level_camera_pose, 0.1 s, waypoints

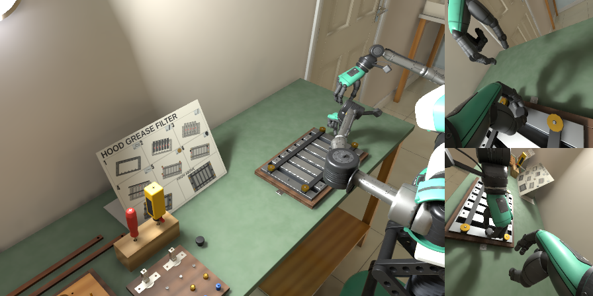R 521 836 1382, 0 100 1, -94 1 -35, 37, tips 15 21 124, 23 73 125, 6 73 125, -10 40 66, -21 39 60. L 484 932 1263, 0 100 1, 1 1 -100, 17, tips 14 -31 124, 24 -61 125, 7 -65 124, -10 -43 56, -22 -42 51. Base. Camera 991, 1 62 78, 100 -1 0
R630709596500600501406501465037t500500500i500500500m500500500r500500500l500500500 L621733566500600501501501400017t500500500i500500500m500500500r500500500l500500500 B500500500

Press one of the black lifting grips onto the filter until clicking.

R630709596500600501406501466037 L621736566499600500502500400002t506468486i498516494m498517492l501501501
